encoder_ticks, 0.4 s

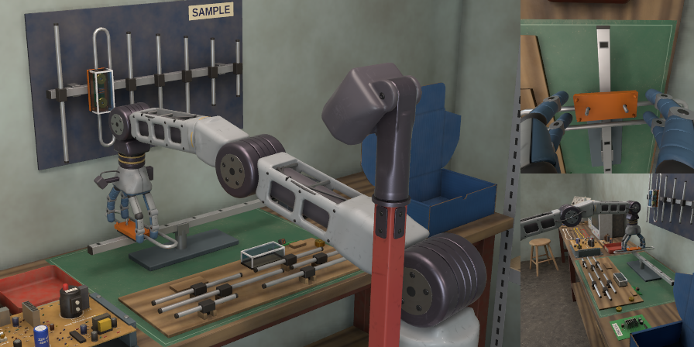R joints -6 71 22 0 82 6, 1118 84 104, 8 1 -100, 100 0 8, 111, tips 18 -64 147, 18 63 147, -18 63 147, -18 -63 147. Torso joints 318. Base. Camera -450 968 806, 74 -60 -31, -63 -78 0
1980,2859,2298,2046,2982,2117,111,18,-64,147,18,63,147,-18,63,147,-18,-63,147,318,0,0,2048

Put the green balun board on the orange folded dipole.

2006,2746,2469,2050,2901,2258,83,18,-51,147,18,47,147,-18,47,147,-18,-46,147,318,0,0,2048
